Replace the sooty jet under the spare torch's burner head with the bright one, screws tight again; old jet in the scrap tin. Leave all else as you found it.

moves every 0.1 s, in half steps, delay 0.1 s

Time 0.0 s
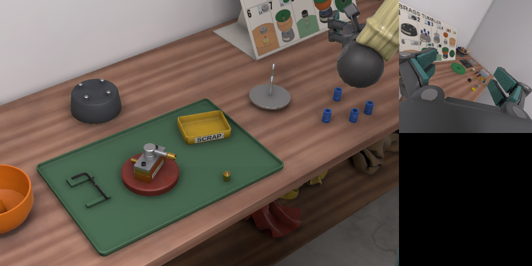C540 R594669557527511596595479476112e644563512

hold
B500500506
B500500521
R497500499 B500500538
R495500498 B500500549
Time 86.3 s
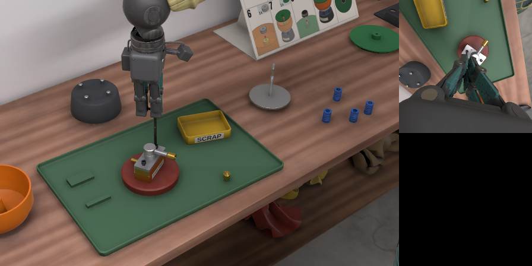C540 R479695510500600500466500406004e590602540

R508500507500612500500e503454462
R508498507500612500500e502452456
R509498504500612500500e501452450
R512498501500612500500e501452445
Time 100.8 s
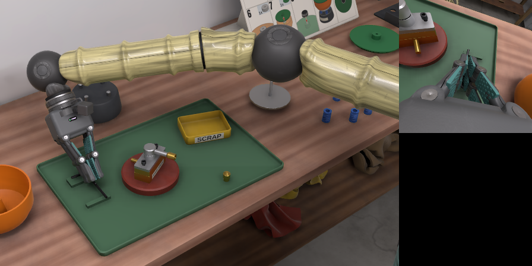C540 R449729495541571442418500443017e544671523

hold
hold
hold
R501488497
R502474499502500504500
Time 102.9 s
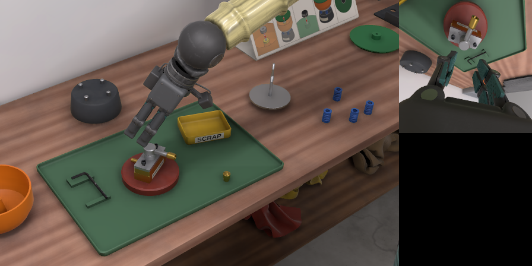C540 R478702501447584510473495404046e604614557

R511518503511496508500
R505514502
hold
R500502500500500500500
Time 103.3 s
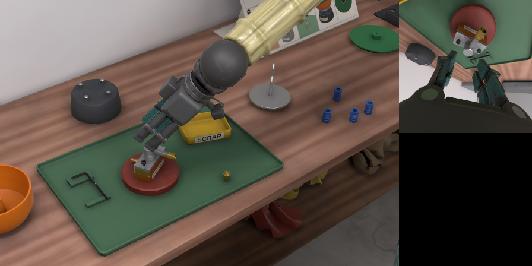C540 R480705501441580515476500403046e605615558

hold
hold
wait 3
R496508500500500500492
R489516501
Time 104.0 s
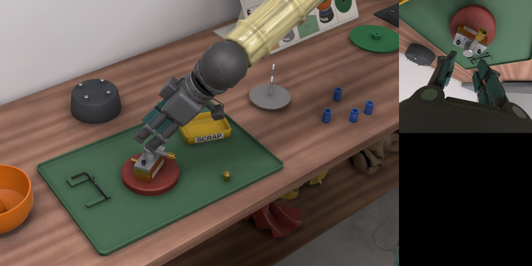C540 R480705502441580514476500403046e605615558

R486526503
R487530505
R492522502
R497512499
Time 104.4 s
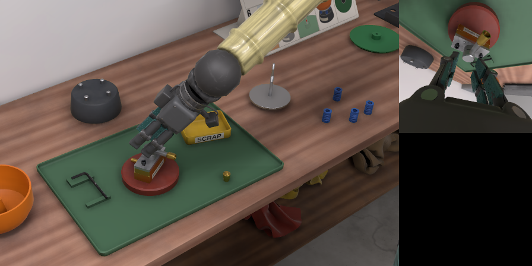C540 R477711502441580514476500403038e601618558

R499506498
hold
hold
R500500500500500500480
hold
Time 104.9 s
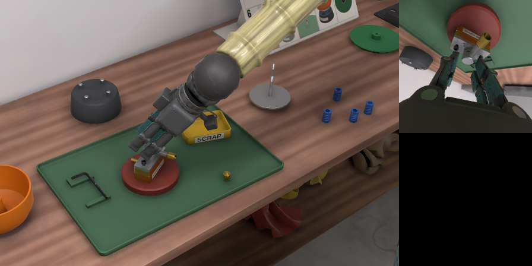C540 R477712502441580514476500403038e601618558

hold
hold
hold
hold
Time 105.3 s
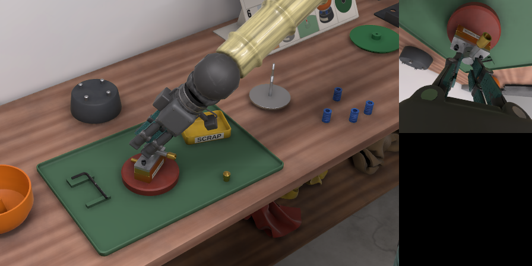C540 R477712502441580514476500403025e601619558

R501496497
R501492497500500500504
R500490500
R500490500
R500492500
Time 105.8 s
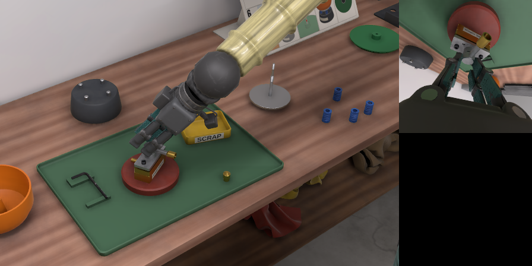C540 R477710502441580514476500403025e602618558

R499494498
R501494497
hold
hold
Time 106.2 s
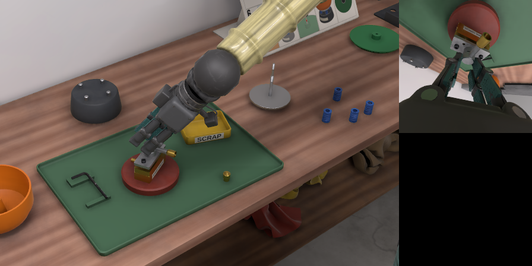C540 R477710502441580514476500403025e602617557

R500498500
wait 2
R499488503
R498478510500502500500e510496502
R497474533500508500500e516496505
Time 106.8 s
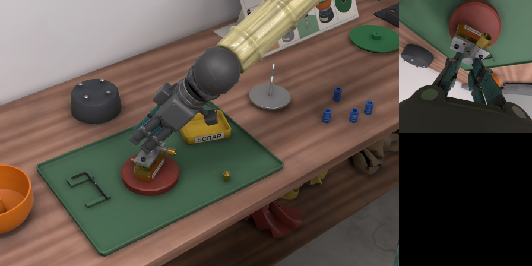C540 R477707503441580515476500403025e603616558

R494480562500514500500e521498510
R487500588500516500500e519510515
R485524598500516500500e515524520
R488548590500514500500e506534520
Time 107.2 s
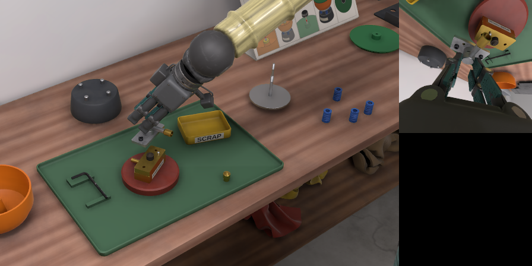C540 R475708520443580521465500406025e607619561

R492560572501512502500e498538517
R495558543e493536513
R498548519502504499500e491530509
R500532504e491520505
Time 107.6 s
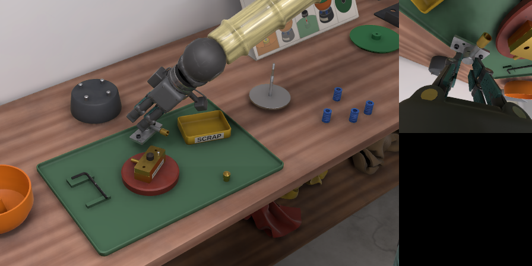C540 R473720532444579525460500408025e606627564

R500518500500500500500e495510503
hold
R502500499
hold
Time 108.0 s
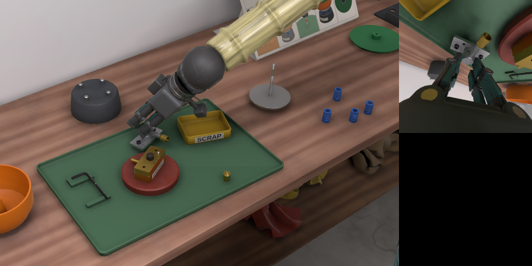C540 R473722532444579524460500409025e605628564

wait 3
R499500498
R499504498
R499508498
R500510500
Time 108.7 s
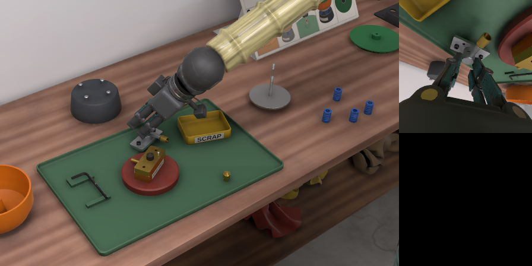C540 R473724532444579525460500409025e604628564

R502508499
R502508499
R501506497
R500498500
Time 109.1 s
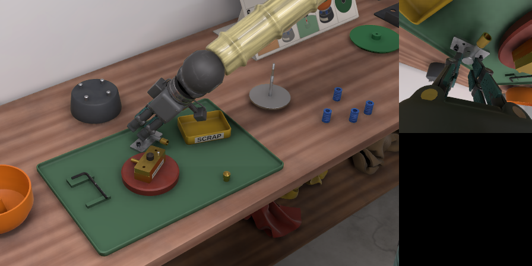C540 R473725532444579525460500409025e604629564

R500498500
hold
hold
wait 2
R499500498500500500513
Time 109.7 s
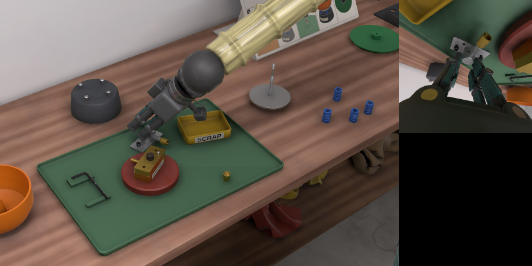C540 R473725532444579525460500409025e604629564

hold
hold
hold
hold
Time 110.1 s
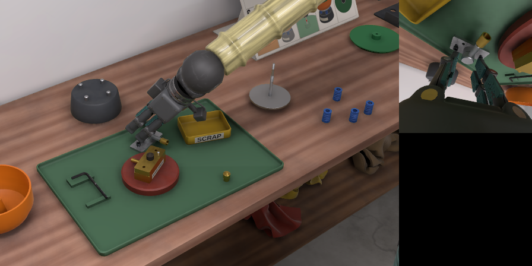C540 R473725532444579524460500409038e604629564

hold
R502486499
R503470496
R504446482500496500500
R507430465500492500492e518462491
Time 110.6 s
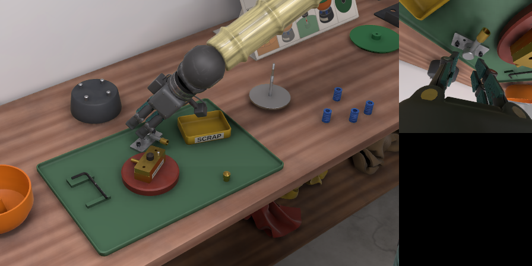C540 R474719530444579524461500408038e606625563

R512430440500488500500e513460486
R518442417499486498500e504460482
R519462402499486498500e493468481
R519482405500486500500e484480481
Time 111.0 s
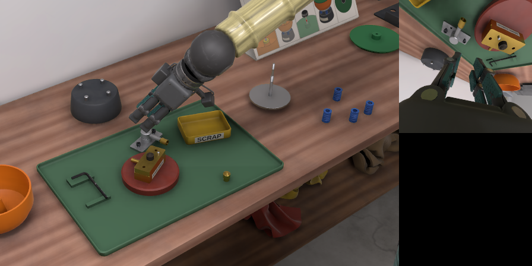C540 R477706513442580518470500405030e607617560

R516504426500488500500e485492488
R511516452500492500500e487502496
R505518475
R501514493500498500500
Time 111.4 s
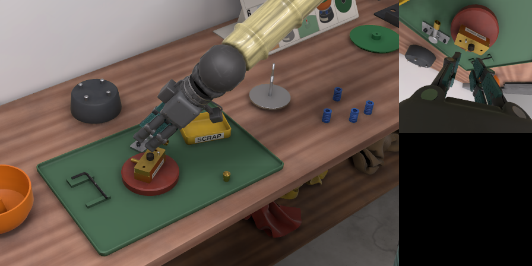C540 R479708502441580515476500403030e603616558

hold
R500502500
hold
hold
hold
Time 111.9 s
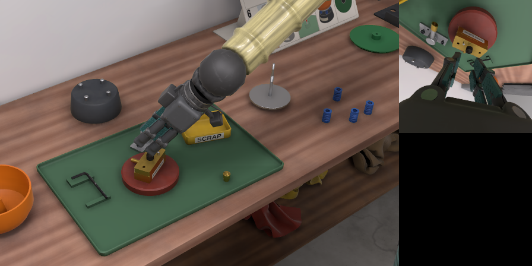C540 R479709502441580515476500403030e603617558

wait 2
R496506500500500500496
R492516502
R487526502
R486530503
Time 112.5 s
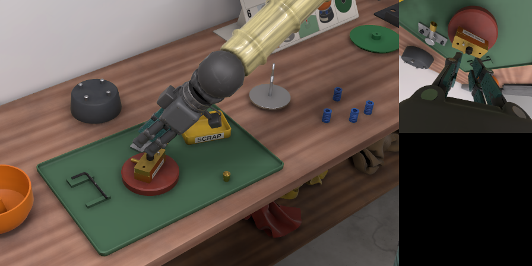C540 R478711502441580515476500403026e601618558

R492524502
R498514501
R500506500
hold
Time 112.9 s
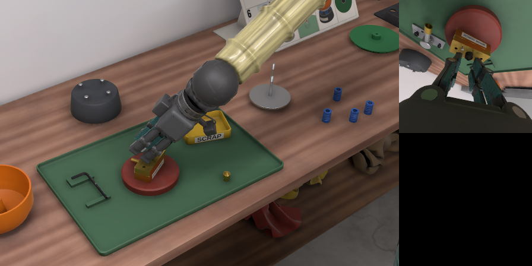C540 R477716503441580515476500403026e599620558

hold
R499498498500500500485
hold
hold
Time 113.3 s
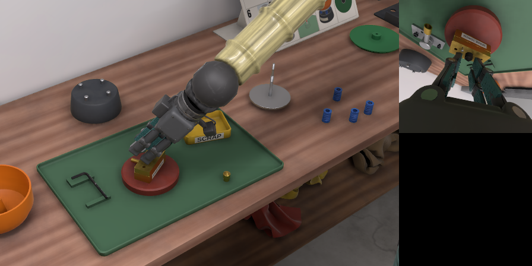C540 R476716502441580515476500403020e599620558

hold
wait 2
R504490503500502500500
R506476508500504500500
R522464529499510498500e534484509
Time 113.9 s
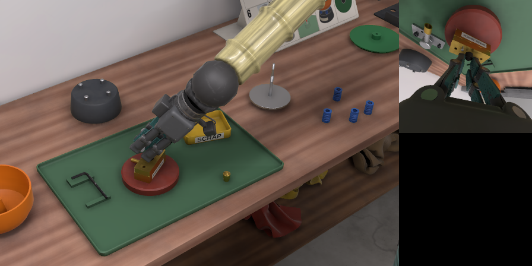C540 R477715503441579515475500403015e600619558

R540460556501516497500e556480516
R556470575499520498500e573484523
R565484588500522500500e583492529
R568498593500522500500e584504533
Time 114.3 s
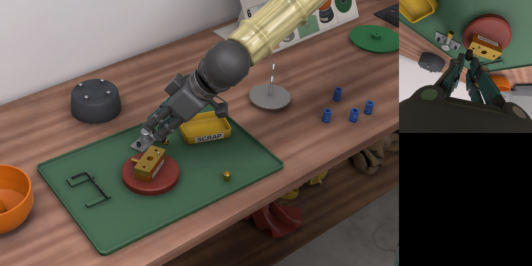C540 R487708516444580522464499407015e616616563

R568510593502520499500e581512530
R564524586502520499500e573518528
R557532576502520499500e560522525
R544536554500514500500
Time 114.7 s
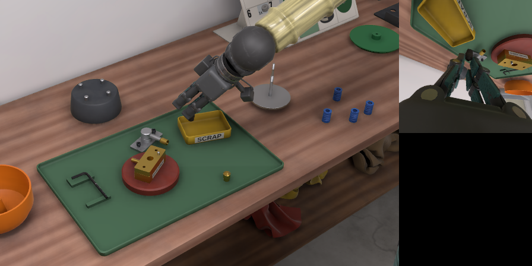C540 R501711535448580530450500414015e632620569

R526536534500508500500
R511528517
R503516505502502499500
R502506499
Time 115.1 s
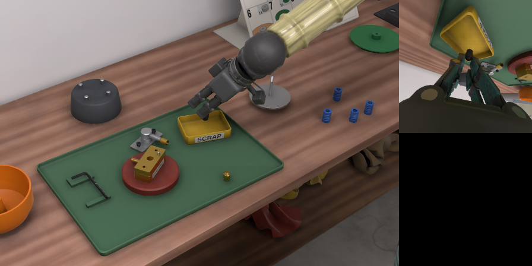C540 R507718542449580533445500416015e635624571

R501502497
hold
hold
hold
R500512500
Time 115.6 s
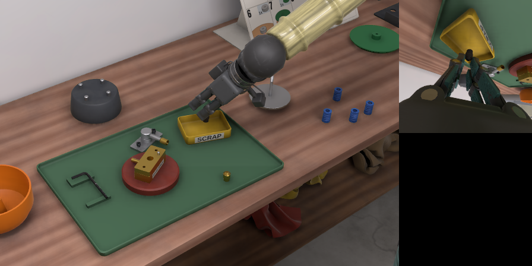C540 R507718542450580534445500417015e635624571

R500524500
R500528500
R500524500
R501514497
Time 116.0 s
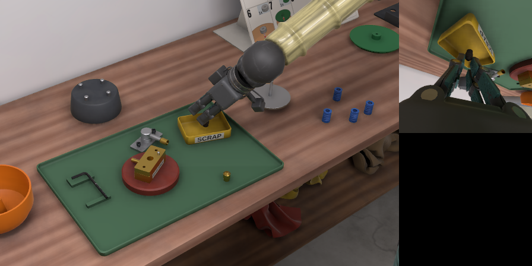C540 R507723542450580534445500417015e633626572

hold
hold
hold
R500502500
R500506500
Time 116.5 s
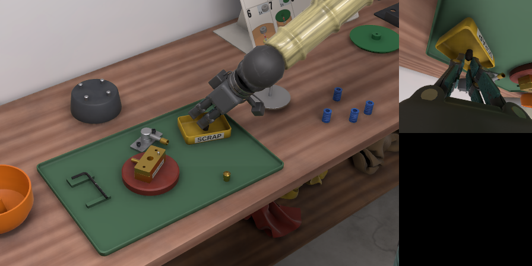C540 R507725542450580534445500417015e633627572

R500508500
R500510500
R499508498
R500500500
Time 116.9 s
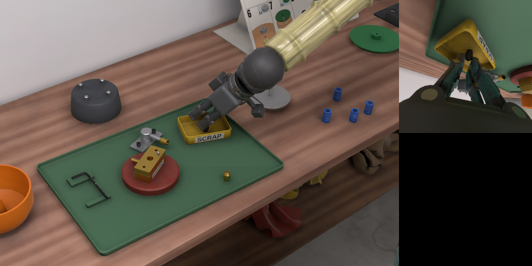C540 R507726542449579534445500417015e632628572

hold
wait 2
R499500498
hold
R499500498500500500513
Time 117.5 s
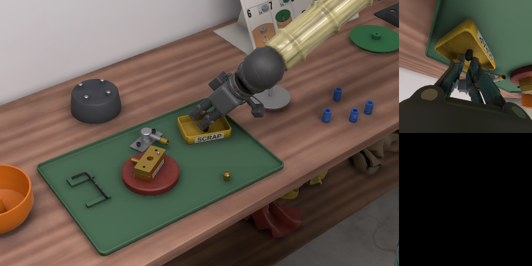C540 R507726542450580534445500417015e632627572

hold
hold
hold
hold
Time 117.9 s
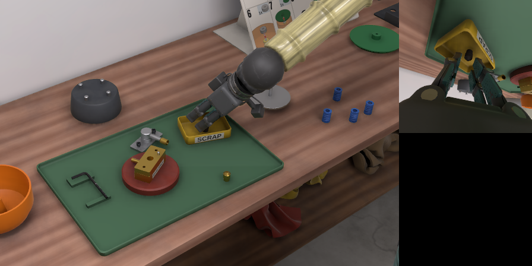C540 R507726542450580534445500417028e632627572

hold
R500488500
R502474495500498500500
R508460476500494500500
R516454452500490500503
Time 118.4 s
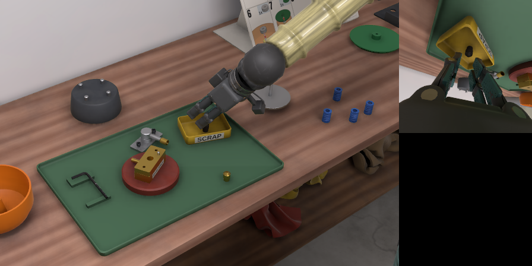C540 R508721540449580532447500415028e634624571

R524460425500488500500
R532474405500486500500e499476489
R535488397499486498500e486486491
R534496395499488498500e478486491
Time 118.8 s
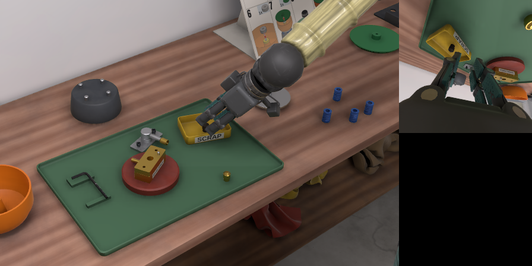C540 R514715521446580527455500411031e634619569

R532504400500488500500e468490490
R529510408500488500500e466496491
R522518433498490501500e470502493
R515522459498494501500e476508497
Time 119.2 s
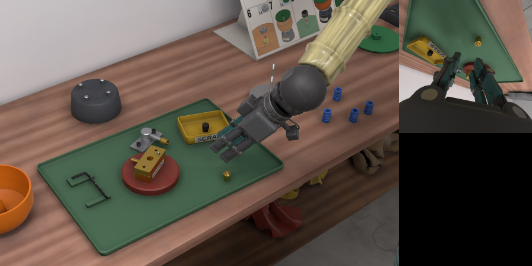C540 R520717502443579523463500407031e627618567

R508520480e486510503
R503514492e489510501
Re496506500
R500502500
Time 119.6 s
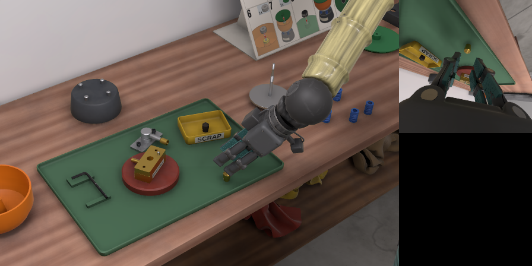C540 R521720499443579522464500407031e624619567

hold
hold
hold
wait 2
R495508503502500499495
